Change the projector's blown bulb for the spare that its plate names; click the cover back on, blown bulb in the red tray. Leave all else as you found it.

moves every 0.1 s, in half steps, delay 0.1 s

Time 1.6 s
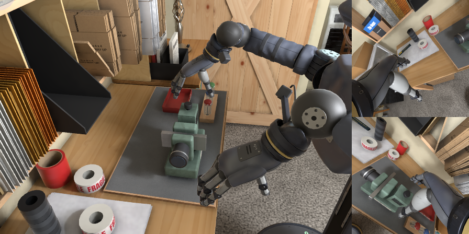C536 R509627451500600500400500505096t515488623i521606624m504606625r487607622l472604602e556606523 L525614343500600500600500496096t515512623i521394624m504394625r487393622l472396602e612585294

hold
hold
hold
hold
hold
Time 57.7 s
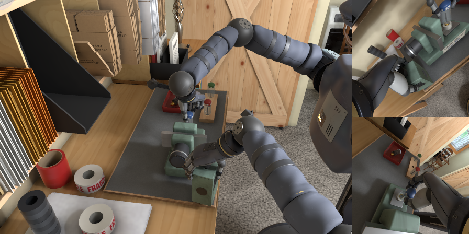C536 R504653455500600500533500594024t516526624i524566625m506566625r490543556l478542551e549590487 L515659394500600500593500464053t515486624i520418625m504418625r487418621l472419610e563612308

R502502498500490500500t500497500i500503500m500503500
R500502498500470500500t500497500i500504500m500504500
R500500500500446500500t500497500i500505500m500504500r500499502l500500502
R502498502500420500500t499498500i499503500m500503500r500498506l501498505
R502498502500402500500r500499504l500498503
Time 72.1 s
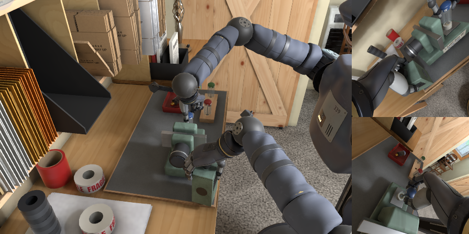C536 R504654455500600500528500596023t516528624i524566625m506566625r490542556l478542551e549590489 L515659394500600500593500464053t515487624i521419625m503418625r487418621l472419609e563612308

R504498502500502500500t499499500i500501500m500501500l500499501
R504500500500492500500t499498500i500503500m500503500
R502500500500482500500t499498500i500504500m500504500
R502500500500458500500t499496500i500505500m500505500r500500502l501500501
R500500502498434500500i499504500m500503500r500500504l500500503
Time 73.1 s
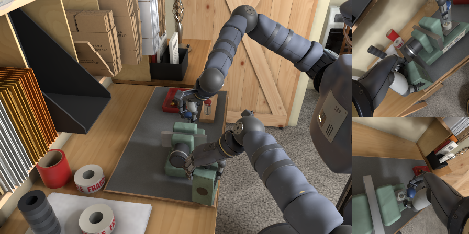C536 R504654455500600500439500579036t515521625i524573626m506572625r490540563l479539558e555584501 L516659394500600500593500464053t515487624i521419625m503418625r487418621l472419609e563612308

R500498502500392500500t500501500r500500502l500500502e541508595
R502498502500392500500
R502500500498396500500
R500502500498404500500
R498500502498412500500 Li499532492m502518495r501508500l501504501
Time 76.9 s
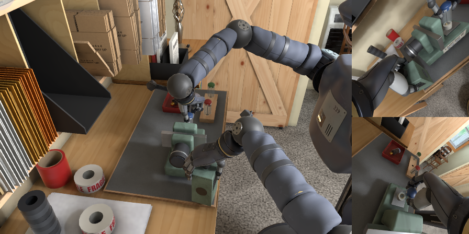C536 R504654455500600500535500594022t507529623i525564625m506567625r490543556l478542551e548591487 L515659394501600500593499464053t515487624i521419625m504418625r487418622l472419610e563612308

R506498500t508514497i498494498m500493498
R506498500500496500500t499500500i500500499m501500500
R506498500498494500500t499498500i499502500m500502500
R504498500498494500500t499498500i500502500m500503500
R502490502498492500500t500497500i500503500m500504500
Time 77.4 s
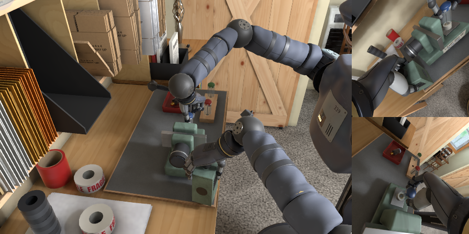C536 R504654455500600500533500595026t507526624i526567625m506568625r490543556l478542551e548591487 L515659394500600500593500464053t515487624i521419625m504418625r487418622l473418610e563612308

R500478502500490500500t502491500i500508500m500509500r500498502l500499502e508482502
R500456500500486500500t505491500i499509500m500507500r500499504l501498503e514468499 Lt505445476l500502500
R500436500500480500500t506497500i498503500m500501500r500497505l501498506e524448495
R501432512500474500500t505495500i499506500m500504500r500499506l500499503e532442508 L502488500
R504438530500468500500t503491501i499509500m500508500 L502472502
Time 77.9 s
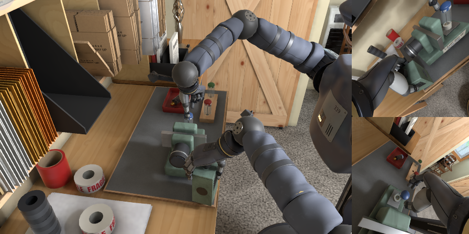C536 R504643455500600500519500598042t512518624i524575625m506575625r490541560l479540555e552584487 L515659394501600500593499464053t516487624i521419625m504418625r487418622l472419610e563612308

R503456554500466500500r500500504l500500502 L500448504500498502500
R502480574500464500500e538466568 L498426508500496500500
R501494582500464500500t501498500r500500502e544468573 L498412508500496500500
R503494584500466500500l500500502e543480579 L500404506500496500500
R503492582500466500500r500500501 L499402512500496500500
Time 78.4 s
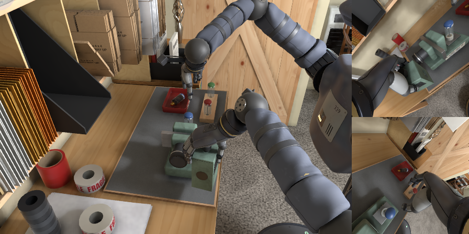C536 R505635473500600500485500599059t515509625i524584625m506584625r490540565l478540558e562573502 L515641395500600500594500467053t516487624i521419625m504418625r487418622l472419609e563606309

R503494580500464500500l501500501 L494406526500496500500
R503494582500464500500e545518589 L489422549500496500500
R501494584500466500500 L486446573498494500500
R501494584500466500500 L485472591498492500500e459458584
R503496584500464500500 L482490597500494500500e461468588
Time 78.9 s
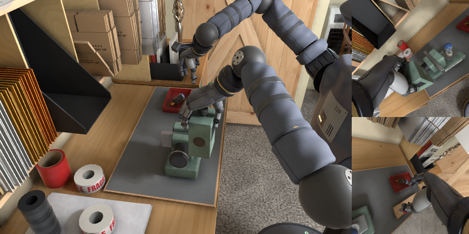C536 R505633495500600500453500588059t515510625i524584625m506584625r490540566l479540559e575575526 L513620408500600500596500471053t516487624i521419625m504418625r487418622l472419609e556593322

R503494582500464500500 L482498595500494502500e465476588
R503494580502466500500 L484500595500494502500e469482592
R504492576502468502500e555548561 L484500595502494500500e474486595
R502494574500468500500e551550553 L482502597502494500500e480490595
R501496560500474500500 L483500593500494502500e486492595
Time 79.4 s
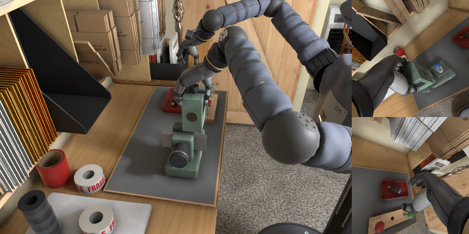C536 R506632518500600500427500568059t515510625i524584625m506584625r490540566l479540559e590585545 L508620435501600500597499477053t516487624i521419625m504418625r487418622l472419609e547586348

R502498542500482500500 L485500587500494502500e493494592
R503498522500490500500 L488500569e498498574
L491498548502498500500e501500552
L495498524t503445476r501508499l501503500
hold
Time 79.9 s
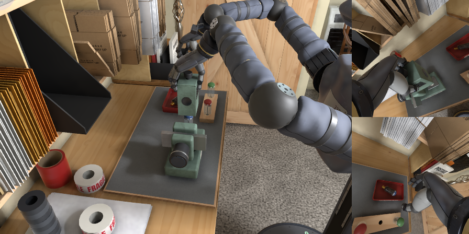C536 R507632526500600500419500558059t515510625i524584625m506584625r490540566l479540559e597591551 L504620455501600500598499481053t516487624i521419625m504418625r487418622l472419609e546585371

hold
hold
L502502500
L500516502
L500532502500502500500
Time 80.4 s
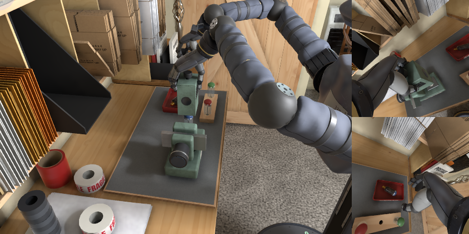C536 R507631526500600500419500559059t515510625i524584625m506584625r490540566l479540559e597591551 L504621455500600500598500481053t516487624i521419625m504418625r488418622l472419609e545586372

L500552500
L500570498
L500580498e486532493
L500580500e488530495
L500564500
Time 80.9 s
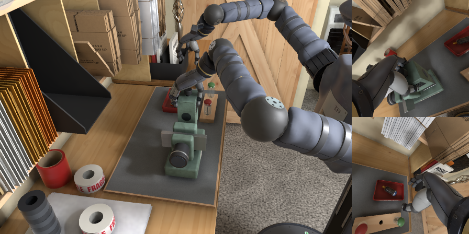C536 R506631526500600500419500559059t515510625i524584625m506584625r490540566l479540559e597591551 L504639455500600500598500480053t516487624i521419625m504418625r488418622l472419609e542593370

L502546500
L502530500
L502524498
L500520498
L500520500
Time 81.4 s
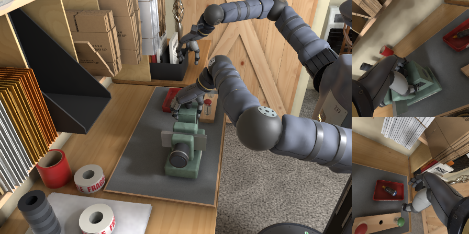C536 R506631526500600500419500559059t515510625i524584625m506584625r490540566l479540559e597591551 L504650455500600500598500480053t516487624i521419625m504418625r488418622l472419609e540599370

L500520500
L500526500
L500528500
R494502502 Lt506445476r500508499l500503500
hold
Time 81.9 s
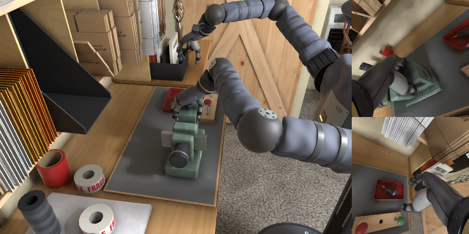C536 R507631526500600500419500559059t515510625i524584625m506584625r490540566l479540559e597591551 L504651455499600501598501480053t515487624i521419625m504418625r488418622l472419609e540600370

hold
L500518500
L500510500498500498500
L500502500
L500496500
hold
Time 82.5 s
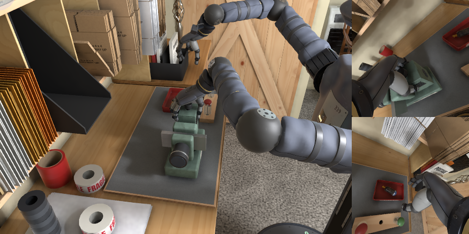C536 R506631526500600500419500559059t515510625i524584625m506584625r490540566l479540559e597591551 L504651455501600500598499479053t516487624i521419625m504418625r487418622l471420609e540600370

hold
Ll501504500
hold
L502496500
L502494500
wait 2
L502496500t503456486i499525495m500514497r500506499
L502498500t500484498i500509499m500505499r500502500l500501500
Lt500501500i500499500m500499500r500499500l500499500
L502498500t500502500i500498500m500498500r500498500l500498500
Lt500502499i500497500m500497500r500496500l501497500
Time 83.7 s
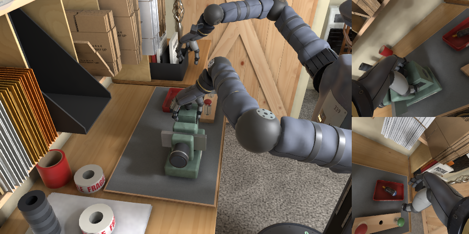C536 R506631526500600500419500559059t515510625i524584625m506584625r490540566l479540559e597591551 L504651455501600500598499479056t516488624i521418625m504418625r487418622l471420609e540600369

Lt500503499i500496500m500496500r500495500
Lt500513499i500488500m500489500r500489500l501490499
L500498500i500487500m500487500r500488500l501488498
L500484500t499508501i500492500m500492500r500493500e504484502
L500464500t499501501i500501500m500499500r500499500
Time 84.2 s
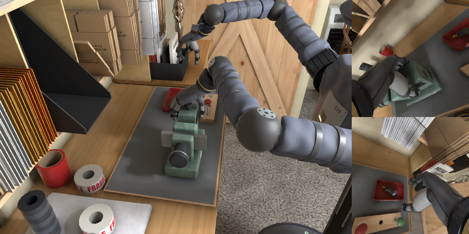C536 R506631526500600500419500559059t515510625i524584625m506584625r490540566l479540559e597591551 L504651456500600500598500480078t516499624i521406625m504407626r487407622l472409608e540600370

L502440500m500503500
L502420498t500498500
L507410490
L513416479e517458485
L531438454e517464455
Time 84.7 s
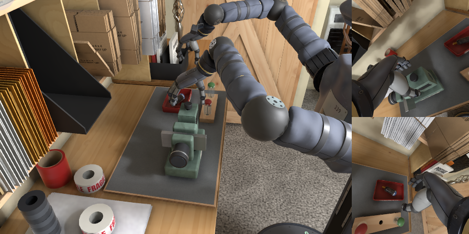C536 R506631526500600500419500559059t515510625i524584625m506584625r490540566l479540559e597591551 L505633455500600500598500480078t515500624i521407625m504407626r487406622l472406607e543591370

L548462429e516474427
L555476415500498500500
L557480411
L555484417
L550486425
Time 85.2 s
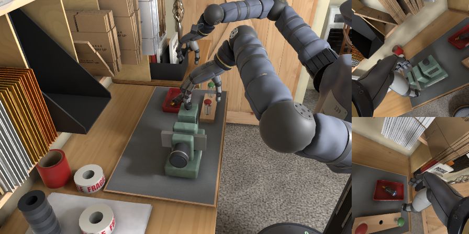C536 R506631526500600500419500559059t515510625i524584625m506584625r490540566l479540559e597591551 L517622436500600500598500481078t515500624i521407625m504407626r487406622l472406607e548584351

L539490442
L526492463
L513498481e511494483
hold
hold
